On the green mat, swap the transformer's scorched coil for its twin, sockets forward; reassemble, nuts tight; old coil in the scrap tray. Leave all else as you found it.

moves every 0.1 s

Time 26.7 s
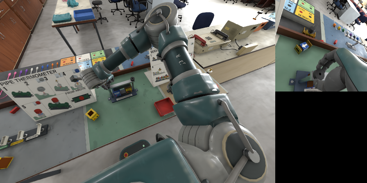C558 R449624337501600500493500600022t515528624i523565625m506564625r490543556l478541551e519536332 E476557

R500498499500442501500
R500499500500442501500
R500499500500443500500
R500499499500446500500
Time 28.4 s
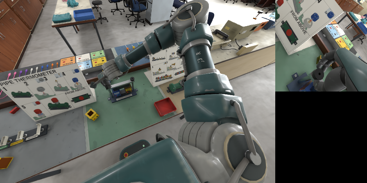C558 R449624337500600499430501571028t514525624i524568625m506567625r490543556l478541551e539536333 E476557

R499499498500561501500t501497500r500499504l500499503e456510501
R499499498501561500500r500497505l501497504
R499500498500560499500r500499506l501499505
R500501497500560499500
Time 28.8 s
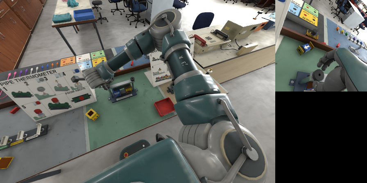C558 R449623337499600500505500600035t515522624i524572625m506572625r490540562l479539556e522541333 E476557

R500501498499560499500r500501503l500500503e456514491
R500500497499560499500r500500502
R500500498499561499500r500500502l500500502
R500500497500560499500e471514490
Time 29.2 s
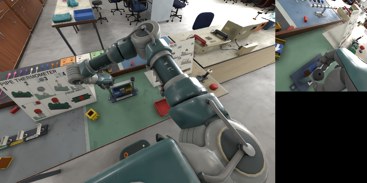C558 R450623337499600500578501563035t515522624i524572625m506572625r490540565l478539559e507547329 E476557

R500500498500560499500e475503489
R500499498500559500500
R500499499500560500500
R501500499500560500500
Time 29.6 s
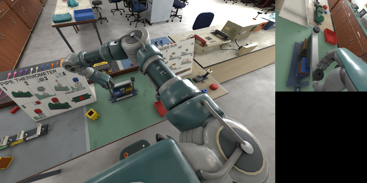C558 R450623337500600500599500485035t515522624i524572625m506572625r490540566l478539560e500551327 E476557

R500500499500560500500
R500500499500559500500
R501500499500559500500
R501500499500559500500e534505512
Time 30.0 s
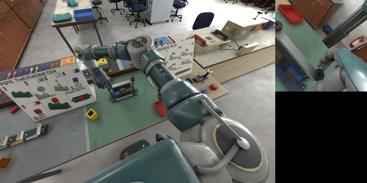C558 R450623337500600500555500417035t515522624i524572625m506572625r490540566l478539560e506557329 E476557

R501500499500560500500
R500500499501560500500
R500500498501560501500e559505510
R500499498501560501500
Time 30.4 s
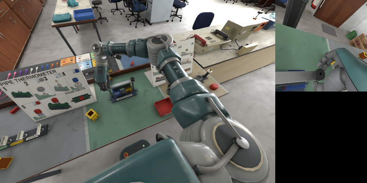C558 R449624337501600500476500403035t515522624i524572625m506572625r490540566l478539560e525558334 E476557

R500499498500560501500
R500500498500558501500
R499499498501554501500
R498498498501537501500
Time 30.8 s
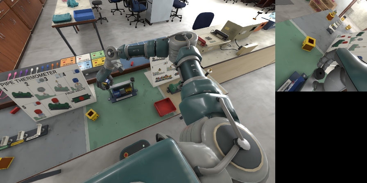C558 R449624337501600499413500450035t515522624i524572625m506572625r490540566l478539560e545554334 E476557

hold
R499500498500504501500
hold
R501500498
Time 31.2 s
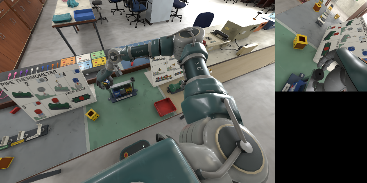C558 R449624337499600499407499464035t515522624i524572625m506572625r490540566l478539560e548551334 E476557

hold
Rt500505500i500496500m500495500
hold
Rt500505500i500496500m500495500
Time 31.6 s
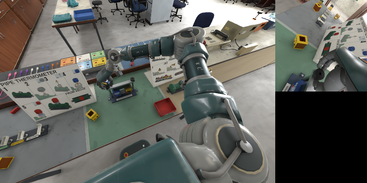C558 R449624337499600499407499464028t515525624i524569625m506568625r490540566l478539560e548551334 E476557

Rt500504500i500496500m500495500
Rt500499500i500496500m500495500
Rt500499500i500496500m501500500
Rt500503499i500499500m500498499
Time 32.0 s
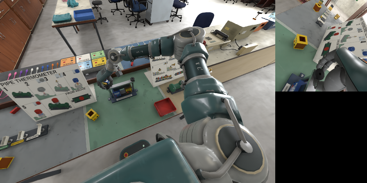C558 R449624337499600499407499464025t515525625i524565626m506566626r490540566l478539560e548551334 E476557

Rt501511498i500498499m500495498r500500499l501500499
Rt501517496i499495498m500492497r500500497l501500497
Rt501513497
R499500498501492499500r500500497l501500497
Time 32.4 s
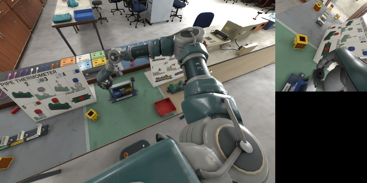C558 R449624337499600499407499464022t516528624i524566625m506565626r490540563l479539557e548551334 E476557

R499500498501472499500r500500497l501500498
R500500498500454499500l500500498
R500500498499445500500r500500497l500500498
R500500498500443500500t500512497l500500498
